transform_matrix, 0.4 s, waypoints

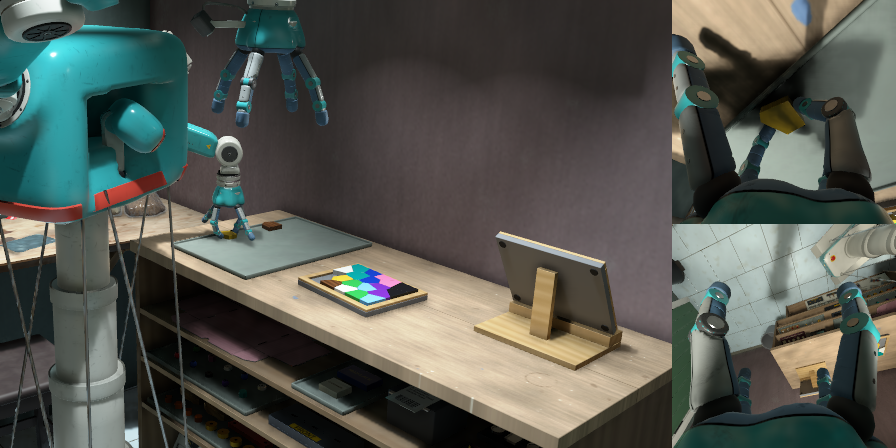R 522 -294 504, 0 0 -100, 0 100 0, 126, tips 0 -73 123, 72 0 123, 0 72 123, -72 0 123. L -10 605 20, 0 1 -100, 36 93 1, 32, tips 0 22 123, 95 0 110, 0 -23 123, -92 0 112. Base. Camera 985 -1274 676, -33 90 -28, 93 36 5
right matrix: -1.000 0.001 -0.001 0.522 0.001 1.000 0.000 -0.294 0.001 0.000 -1.000 0.504; gripper: 0.126; thumb: 0.000 -0.073 0.123; index: 0.072 0.000 0.123; middle: 0.000 0.072 0.123; ring: -0.072 0.000 0.123
left matrix: -0.931 0.365 0.000 -0.010 0.365 0.931 0.007 0.605 0.002 0.007 -1.000 0.020; gripper: 0.032; thumb: 0.000 0.022 0.123; index: 0.095 0.000 0.110; middle: 0.000 -0.023 0.123; ring: -0.092 0.000 0.112
base: 0.000 0.000 0.000

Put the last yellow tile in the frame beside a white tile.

left matrix: -0.925 0.381 0.000 -0.009 0.381 0.925 0.008 0.604 0.003 0.007 -1.000 0.036; gripper: 0.016; thumb: 0.000 0.019 0.122; index: 0.093 0.000 0.111; middle: 0.000 -0.016 0.121; ring: -0.094 0.000 0.111
